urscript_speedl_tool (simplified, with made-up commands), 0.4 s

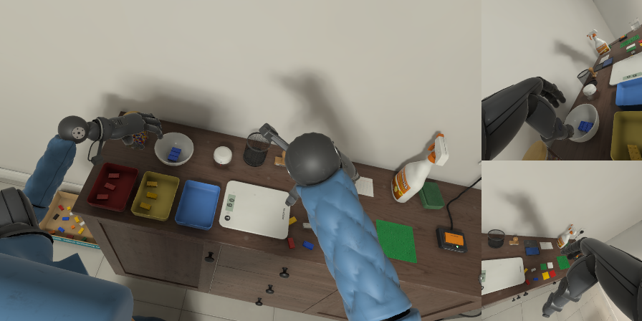R 221 554 328, 0 100 0, 81 0 58, 96, tips 17 -13 122, 29 106 123, 6 107 125, -18 107 121. L -160 848 621, 40 89 23, -76 46 -46, 48, tips 17 -14 123, 26 -79 125, 6 -79 124, -15 -79 121. Camera 1003, 11 82 56, 99 -14 0

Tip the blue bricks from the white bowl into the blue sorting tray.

right: speedl(in_tool([0.000, 0.000, 0.000, 0.00, 0.00, 0.00]), a=5)
right: rq_move(0)
right: set_thumb([0.000, 0.000, 0.000])
right: set_index([0.000, 0.000, 0.000])
right: set_middle([0.000, 0.000, 0.000])
right: set_ring([0.000, 0.000, 0.000])
left: speedl(in_tool([-0.001, 0.023, 0.064, 0.08, 0.00, 0.02]), a=5)
left: rq_move(128)
left: set_thumb([0.000, 0.000, 0.000])
left: set_index([0.000, 0.000, 0.000])
left: set_middle([0.000, 0.000, 0.000])
left: set_ring([0.000, 0.000, 0.000])
